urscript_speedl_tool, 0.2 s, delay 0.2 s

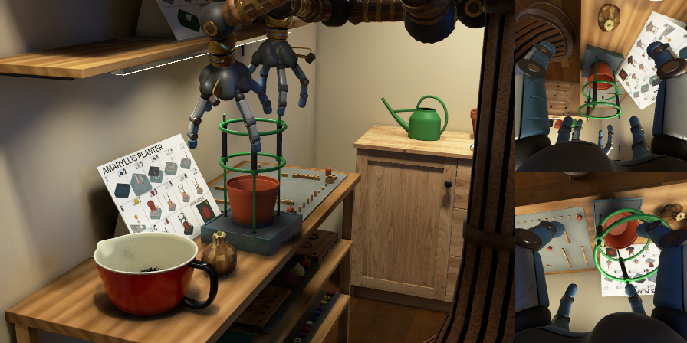R 40 377 1954, -8 100 4, -96 -6 -28, 165, tips 0 -94 179, 91 0 179, 0 91 179, -90 0 179. L -65 377 1650, 8 92 39, -82 28 -50, 195, tips 0 110 179, 110 0 179, 0 -110 179, -110 0 179. Base. Camera 775, 0 29 96, 100 0 0

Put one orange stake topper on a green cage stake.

speedl(in_tool([-0.147, -0.126, 0.093, -0.16, -0.20, 0.08]), a=5) # right
rq_move(74) # right
set_thumb([0.000, 0.028, 0.000]) # right
set_index([-0.033, 0.000, 0.000]) # right
set_middle([0.000, -0.033, 0.000]) # right
set_ring([0.036, 0.000, 0.000]) # right
speedl(in_tool([0.001, 0.001, 0.000, 0.00, 0.00, 0.00]), a=5) # left
rq_move(0) # left
set_thumb([0.000, 0.000, 0.000]) # left
set_index([0.000, 0.000, 0.000]) # left
set_middle([0.000, 0.000, 0.000]) # left
set_ring([0.000, 0.000, 0.000]) # left
set_base([0.000, 0.000, 0.00])
